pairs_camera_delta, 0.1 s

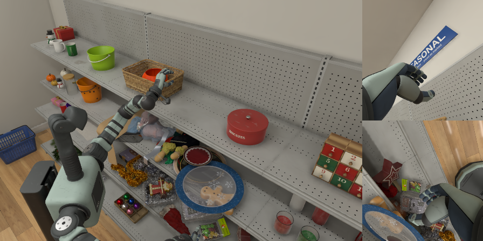R 83 535 1246, 52 -38 77, -6 88 48, 45, tips 13 9 105, 17 67 105, 3 68 105, -11 67 102. L -49 -223 1337, 62 -28 74, 9 95 29, 32, tips 13 -17 104, 18 -62 105, 3 -62 105, -10 -62 102. Camera 2079, 0 -82 -58

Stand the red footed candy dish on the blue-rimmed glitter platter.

R: position x=+0 y=+0 z=+0 grip=-1 thumb thumb_x=+0 thumb_y=+2 thumb_z=+0 index index_x=+0 index_y=+1 index_z=+0 middle middle_x=+0 middle_y=+0 middle_z=+0 ring ring_x=+0 ring_y=+1 ring_z=+0 | L: position x=+4 y=+46 z=-31 rotation rx=+3.0 ry=+3.9 rz=+4.0 grip=-1 thumb thumb_x=+0 thumb_y=+0 thumb_z=+0 index index_x=+0 index_y=+0 index_z=+0 middle middle_x=+0 middle_y=+0 middle_z=+0 ring ring_x=+0 ring_y=+0 ring_z=+0
